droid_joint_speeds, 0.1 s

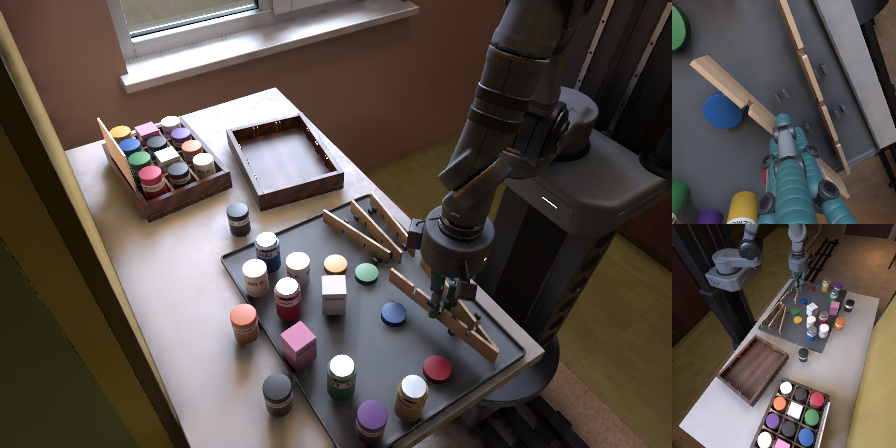R joints -16 -6 17 144 -5 21 96, 420 131 53, 0 0 -100, -98 -19 0, 11. Torso joints 718. Camera 853 464 779, -38 -58 -72, -84 53 2

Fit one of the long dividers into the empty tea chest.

[0.26, 0.03, -0.43, -0.01, -0.13, 0.55, -0.35, 1.00, -0.001]
